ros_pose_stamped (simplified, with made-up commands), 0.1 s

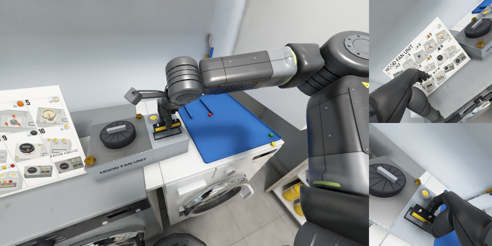R 470 -92 147, 0 0 -100, 100 5 0, 25, tips 15 26 124, 24 66 126, 6 66 125, -10 43 56, -22 42 50. L 331 422 204, 0 0 -100, -100 9 0, 96, tips 15 12 123, 21 -106 124, 4 -106 125, -13 -107 122, -28 -104 102. Base. Head -20 35. Camera 141 -28 446, 69 -28 -67, -34 -94 5
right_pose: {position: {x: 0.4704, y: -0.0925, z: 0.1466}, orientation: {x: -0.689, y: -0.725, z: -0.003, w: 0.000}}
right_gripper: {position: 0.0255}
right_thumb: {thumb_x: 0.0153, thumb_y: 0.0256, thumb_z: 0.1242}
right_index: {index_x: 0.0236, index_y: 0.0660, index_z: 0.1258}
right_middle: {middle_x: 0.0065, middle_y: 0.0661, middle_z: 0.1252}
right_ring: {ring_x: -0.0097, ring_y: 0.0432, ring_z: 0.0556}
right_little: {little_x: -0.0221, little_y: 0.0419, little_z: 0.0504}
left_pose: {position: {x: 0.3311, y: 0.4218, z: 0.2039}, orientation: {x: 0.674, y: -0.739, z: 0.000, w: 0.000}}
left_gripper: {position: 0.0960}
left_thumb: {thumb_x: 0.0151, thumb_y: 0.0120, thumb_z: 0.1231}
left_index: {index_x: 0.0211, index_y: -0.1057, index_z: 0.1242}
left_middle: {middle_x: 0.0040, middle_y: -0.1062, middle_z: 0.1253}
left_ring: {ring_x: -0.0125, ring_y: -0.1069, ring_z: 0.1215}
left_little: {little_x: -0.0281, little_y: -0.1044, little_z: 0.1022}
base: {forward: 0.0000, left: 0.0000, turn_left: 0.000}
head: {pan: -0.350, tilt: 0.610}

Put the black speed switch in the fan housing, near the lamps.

right_pose: {position: {x: 0.4709, y: -0.0916, z: 0.1289}, orientation: {x: -0.689, y: -0.725, z: -0.001, w: 0.000}}
right_gripper: {position: 0.0110}
right_thumb: {thumb_x: 0.0163, thumb_y: 0.0366, thumb_z: 0.1220}
right_index: {index_x: 0.0228, index_y: 0.0600, index_z: 0.1244}
right_middle: {middle_x: 0.0065, middle_y: 0.0601, middle_z: 0.1234}
right_ring: {ring_x: -0.0098, ring_y: 0.0434, ring_z: 0.0555}
right_little: {little_x: -0.0215, little_y: 0.0411, little_z: 0.0509}
left_pose: {position: {x: 0.3311, y: 0.4218, z: 0.2041}, orientation: {x: 0.674, y: -0.739, z: 0.001, w: 0.000}}
base: {forward: 0.0000, left: -0.0001, turn_left: 0.000}
